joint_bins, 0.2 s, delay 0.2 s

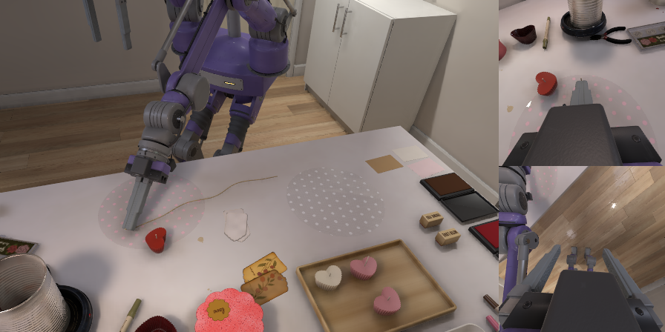R joints -22 31 64 -4 80 22, 519 32 271, 0 0 -100, 0 -100 0, 80. L joints 4 50 111 -9 27 12, 782 259 20, 79 14 -60, 17 -99 0, 0. Torso joints 216. Camera 1115 667 583, -70 -32 -64, -44 90 5

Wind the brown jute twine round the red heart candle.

128 128 128 128 128 128 255 131 144 111 135 127 121 0 128
